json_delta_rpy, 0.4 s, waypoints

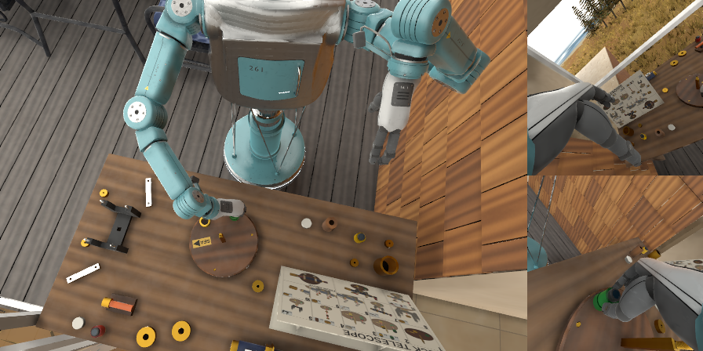R 533 -98 66, 0 0 -100, -8 100 0, 15, tips 15 26 124, 15 68 125, 6 45 63. L 460 215 524, 0 0 -100, -100 0 0, 96, tips 15 12 123, 21 -106 124, 4 -106 125. Base. Camera 782 -13 1122, -34 1 -94, -4 100 2

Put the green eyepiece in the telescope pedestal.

{"right": {"position": {"x": 0.3, "y": 0.1, "z": -2.8}, "grip": 0.01, "thumb": {"thumb_x": 1.1, "thumb_y": 8.0, "thumb_z": -2.0}, "index": {"index_x": 1.0, "index_y": -8.0, "index_z": -2.0}, "middle": {"middle_x": 0.0, "middle_y": 0.1, "middle_z": 0.0}}, "left": {"position": {"x": 0.0, "y": 0.1, "z": -0.2}}}
